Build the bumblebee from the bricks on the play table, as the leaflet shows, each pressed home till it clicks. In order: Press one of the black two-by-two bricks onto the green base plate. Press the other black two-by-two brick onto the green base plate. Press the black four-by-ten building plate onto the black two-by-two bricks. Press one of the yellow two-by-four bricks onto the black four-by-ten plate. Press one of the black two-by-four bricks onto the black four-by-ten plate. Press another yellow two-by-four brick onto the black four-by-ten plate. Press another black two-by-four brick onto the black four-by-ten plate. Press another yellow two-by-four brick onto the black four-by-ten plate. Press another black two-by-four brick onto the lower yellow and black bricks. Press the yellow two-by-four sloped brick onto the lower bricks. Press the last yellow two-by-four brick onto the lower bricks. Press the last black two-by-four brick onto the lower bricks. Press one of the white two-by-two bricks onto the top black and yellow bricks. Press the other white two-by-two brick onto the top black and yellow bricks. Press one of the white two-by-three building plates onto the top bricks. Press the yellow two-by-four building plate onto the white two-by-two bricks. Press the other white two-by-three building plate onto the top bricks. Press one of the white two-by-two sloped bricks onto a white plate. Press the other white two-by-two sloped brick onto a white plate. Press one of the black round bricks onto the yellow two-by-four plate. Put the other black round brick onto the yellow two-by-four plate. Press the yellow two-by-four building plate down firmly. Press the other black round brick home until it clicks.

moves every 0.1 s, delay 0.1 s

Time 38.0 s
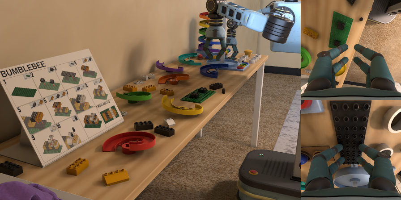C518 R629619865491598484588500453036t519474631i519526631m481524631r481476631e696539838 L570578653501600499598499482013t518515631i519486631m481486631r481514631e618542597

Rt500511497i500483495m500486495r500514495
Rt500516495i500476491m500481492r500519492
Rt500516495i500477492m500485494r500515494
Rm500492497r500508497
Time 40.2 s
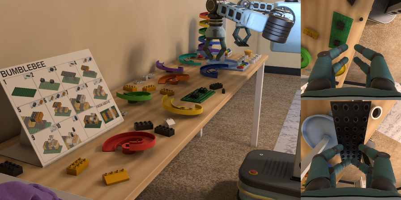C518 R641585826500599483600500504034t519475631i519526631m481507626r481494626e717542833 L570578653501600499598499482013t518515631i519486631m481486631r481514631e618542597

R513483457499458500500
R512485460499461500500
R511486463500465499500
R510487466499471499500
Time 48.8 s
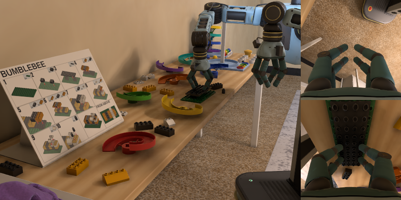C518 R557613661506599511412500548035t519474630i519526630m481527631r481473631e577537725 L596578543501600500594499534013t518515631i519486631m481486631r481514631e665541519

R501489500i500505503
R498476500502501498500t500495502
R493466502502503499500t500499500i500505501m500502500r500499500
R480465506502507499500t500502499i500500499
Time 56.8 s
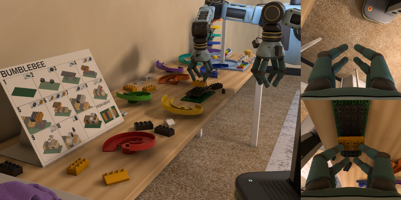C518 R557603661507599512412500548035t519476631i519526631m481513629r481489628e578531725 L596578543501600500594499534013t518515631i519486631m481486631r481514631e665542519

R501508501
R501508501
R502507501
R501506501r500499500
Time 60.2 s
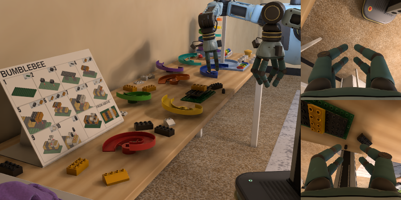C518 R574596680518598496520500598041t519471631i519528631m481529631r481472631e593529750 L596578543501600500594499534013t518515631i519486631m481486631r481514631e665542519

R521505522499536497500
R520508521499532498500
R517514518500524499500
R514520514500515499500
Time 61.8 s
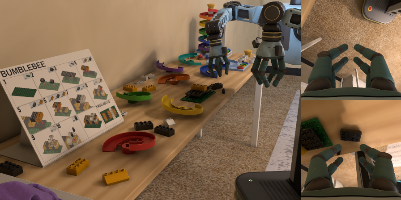C518 R584605690516598485567500574041t519471631i519528631m481529631r481472631e610536765 L596578543501600500594499534013t518515631i519486631m481486631r481514631e665542519

R500519500502510502500
R499521500502509502500e496501499
R500519500501507501500
R500515500
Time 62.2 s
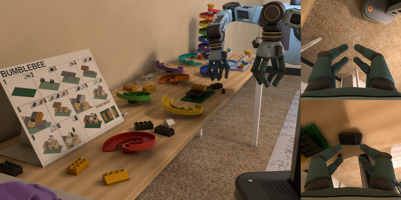C518 R583611690513598486574500567041t519471631i519528631m481529631r481472631e609538764 L596578543501600500594499534013t518515631i519486631m481486631r481514631e665542519

R501511501
R501507501500500501500
hold
hold
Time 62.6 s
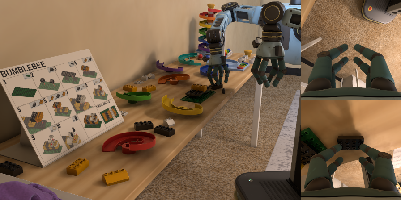C518 R583616690512598486576500565041t519471631i519528631m481529631r481472631e608538764 L596578543501600500594499534013t518515631i519486631m481486631r481514631e665542519

hold
Rt500505500i500496500m500495500r500505500
hold
Ri500495500m500495500r500505500
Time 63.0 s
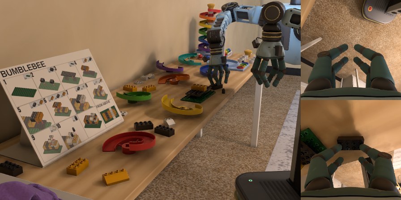C518 R583616690512598486576500565040t519472631i519528631m481528631r481473631e608538764 L596578543501600500594499534013t518515631i519486631m481486631r481514631e665542519

Rt500505500i500495500m500495500r500505500
Rt500499500i500495500
Rt500503499i500495499m500496499r500504499
R500501500t500509497i500487496m500489496r500511496
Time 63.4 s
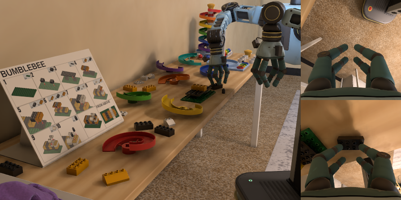C518 R583616690512598486576500565036t519474631i519526631m481521631r481479631e608538764 L596578543501600500594499534013t518515631i519486631m481486631r481514631e665542519

R500501500t500515496i500479493m500482493r500518493
Rt500515496i500478492m500483493r500517493
Rm500490496r500510496
hold
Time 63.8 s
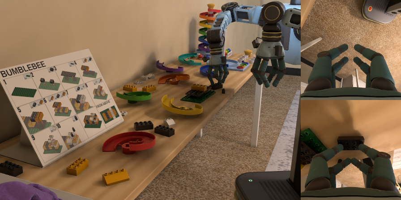C518 R583616690512598486576500565035t519475631i519526631m481507626r481494626e608538763 L596578543501600500594499534013t518515631i519486631m481486631r481514631e665542519

hold
R501494500
R501485500
R499474499500502500500t500512497i500481494m500499500r500501500
R496466495500506500500t500508498i500488497m500505502r500495502
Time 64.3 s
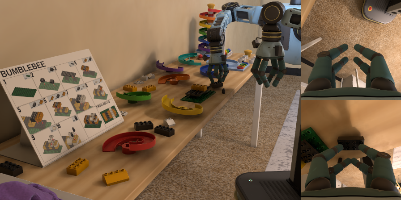C518 R583613690512598486576500565035t519475631i519526631m481507626r481494626e608538764 L596578543501600500594499534013t518515631i519486631m481486631r481514631e665542519

R489463485500515500500t500507498i500489497m500506502r500494502
R480464474500525500500t500508498i500486496m500503501r500497501
R470470463501533500500t500510497i500484495m500499499r500501499e466478475
R465476456501538500500t500511497i500482494m500495498r500505498
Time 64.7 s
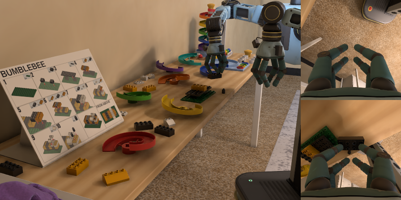C518 R578600684508598484588500547035t519475631i519526631m481511628r481490628e606534762 L596578543501600500594499534013t518515631i519486631m481486631r481514631e665542519

R462480452501541500500t500513496i500480493m500494497r500506497
R462483451501542501500t500514496i500478492m500493497r500507497
R461486451500542501500m500495498r500505498
R461490451500541501500
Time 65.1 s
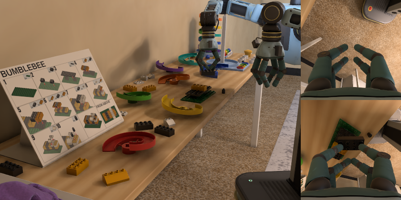C518 R564593667501599485600499499035t519475631i519526631m481507626r481494626e592526748 L596578543501600500594499534013t518515631i519486631m481486631r481514631e665542519

R463496453500536501500e472490448
R467502458500530501500e477494451
R476513470500520501500e484501464
R485522483500511501500
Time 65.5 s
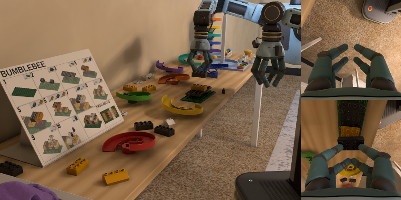C518 R553592652495599487592499461035t519475631i519526631m481507626r481494626e581522730 L596578543501600500594499534013t518515631i519486631m481486631r481514631e665542519

R493524494
R498520500
R500512501499500501500
R501505501t500510497i500484495m500502501r500498501
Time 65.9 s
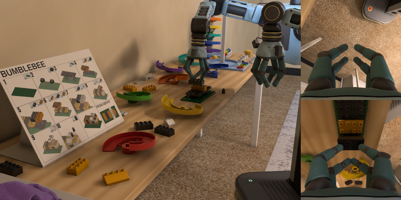C518 R549600647493599487588500452035t519475631i519526631m481507626r481494626e578525723 L596578543501600500594499534013t518515631i519486631m481486631r481514631e665542519

Rt500506499i500490498m500507503r500493503
hold
hold
hold
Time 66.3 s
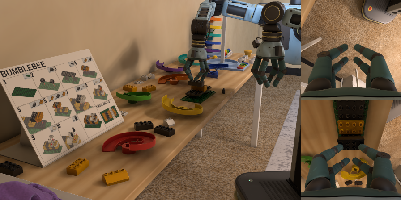C518 R549601647493599487588500452035t519475631i519526631m481512628r481488628e578526724 L596578543501600500594499534013t518515631i519486631m481486631r481514631e666542519

hold
R501502501
R501505501
R501509501499501500500
R501511502
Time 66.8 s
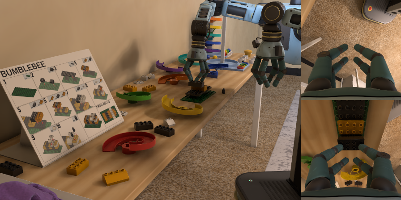C518 R549602647493599487588500452035t519475631i519526631m481513629r481487629e578526724 L596578543501600500594499534013t518515631i519486631m481486631r481514631e665542519

R502512503
R502510504500500501500
R502508503
R501506502
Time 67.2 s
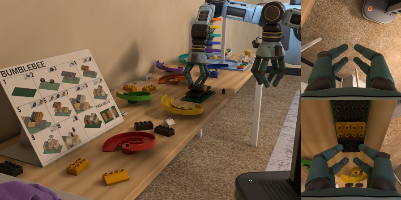C518 R549606647492599486588500452035t519475631i519526631m481513629r481487629e578528724 L596578543501600500594499534013t518515631i519486631m481486631r481514631e665542519

R501506501t500504499i500493498m500504501r500496501
R501506501t500501500i500498499m500509502r500490502
R501507501t500498500i500501500m500513502r500487502
R501509501i500502500r500489501
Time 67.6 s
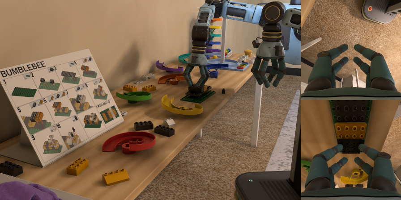C518 R549607648492599486588501452035t519475631i519526631m481518630r481482630e578529724 L596578543501600500594499534013t518515631i519486631m481486631r481514631e665542519

R500510501t500498501m500507501r500493501
R500512501t500498501i500503501
R500514501
R500515501t500497501
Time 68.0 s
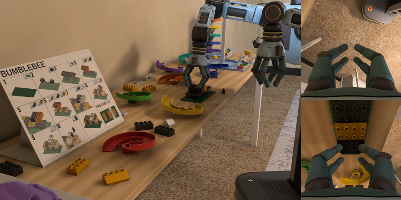C518 R549608647492599487587501452035t519474630i519525630m481527631r481473631e577529723 L596578543501600500594499534013t518515631i519486631m481486631r481514631e665542519

Ri500504502
hold
Rt500497502i500505503
hold
Ri500506503
R500512502t500496502
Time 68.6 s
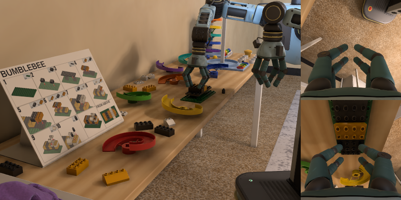C518 R549608647492599488587501452035t519474631i519525630m481527631r481473631e577530723 L596578543501600500594499534013t518515631i519486631m481486631r481514631e665542519

R500502502i500507503
R500490502498499500500
R499480502498494500500i500508503
R497472503498487500500t500498500i500507501m500501500r500499500
R493473504498479500500t500501499i500500499
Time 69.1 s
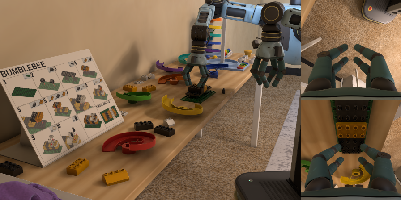C518 R549607647493599487588500452043t519470632i519529633m481527631r481473631e578529724 L595578543501600500594499534013t518515631i519486631m481486631r481514631e665542519

R486479506498472500500i500497498
R479488509499466500500i500496498m500501500r500499500
R475494511499462500500
R473498512499460500500
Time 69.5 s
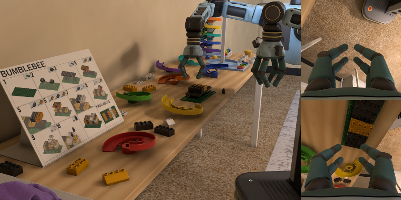C518 R544598649498599483599499483043t519471631i519530632m481528631r481472631e578528726 L596578543501600500594499534013t518515631i519486631m481486631r481514631e665542519

R473500512499461500500
R475501511499464500500
R478502510499468500500
R480502509499473501500
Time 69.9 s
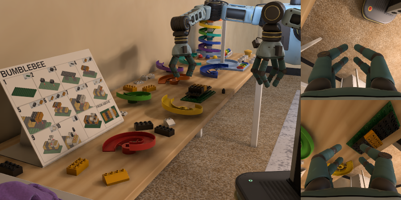C518 R534597653507598483595498530041t519471631i519529631m481528631r481472631e577533723 L596578543501600500594499534013t518515631i519486631m481486631r481514631e666542519

R482502509499478501500
R484501508499485501500
R487501506500492500500
R492501504500496500500
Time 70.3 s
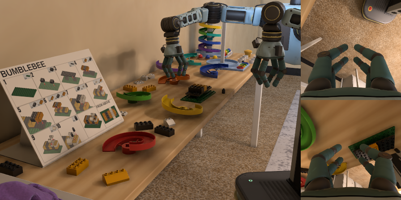C518 R527598656512598484582499557041t519471631i519529631m481528631r481472631e575536718 L596578543501600500594499534013t518515631i519486631m481486631r481514631e666542519

R497500502500499501500
hold
hold
hold
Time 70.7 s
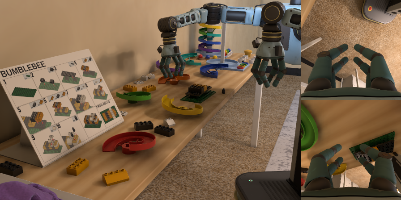C518 R525598656512598485580499559041t519471631i519529631m481528631r481472631e575536716 L596578543501600500594499534013t518515631i519486631m481486631r481514631e666542519

B501500499
B508503491
B520509477
B533514461
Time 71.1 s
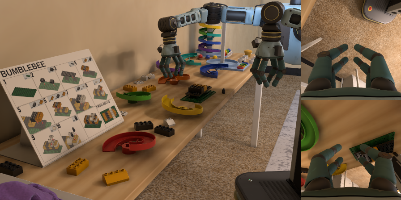C518 R525598657512598485581499559041t519471631i519529631m481528631r481472631e574536717 L595578543501600500594499533013t518515631i519486631m481486631r481514631e663542519

B544517449
B549519444
B549519444
B543517451
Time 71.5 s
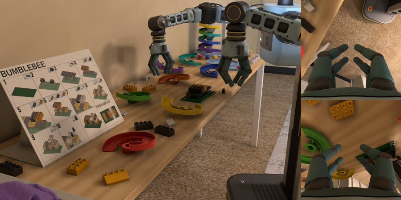C518 R510599669510598484588499547041t519471631i519529631m481528631r481472631e568536720 L563578546501600500598499520013t518515631i519486631m481486631r481514631e629542512

B532513462
B518507478
hold
hold
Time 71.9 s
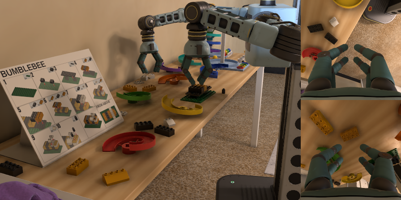C518 R499599679508598482593499536041t519471631i519529631m481528631r481472631e564536725 L538578552501600499600499508013t518515631i519486631m481486631r481514631e600542511

hold
hold
hold
hold
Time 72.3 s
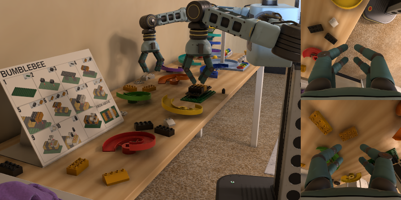C518 R500598680507598482593499536041t519471631i519529631m481528631r481472631e564536725 L539578552501600500600499508013t518515631i519486631m481486631r481514631e600542511

hold
hold
R502500499500495500500
R502502497500489500500
